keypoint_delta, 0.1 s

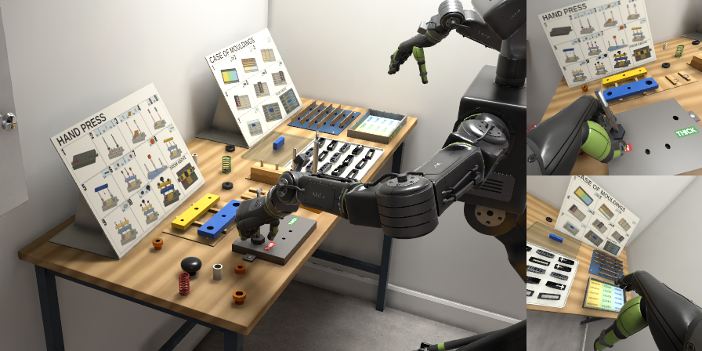R 439 596 1942, -1 100 0, -69 0 73, 96, tips 15 -12 123, 21 106 124, 4 106 125, -13 107 122, -28 104 102. L 8 781 1326, 12 92 37, 95 1 -31, 23, tips 15 -20 124, 15 -73 125, 7 -44 74, -10 -40 66, -21 -39 60. Base. Camera 828, 1 43 90, 100 -2 0

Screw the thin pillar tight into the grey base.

R500500500500500500500500500 L511500497480501516475501494t501501500i500501500m500500500r500500500l499500500
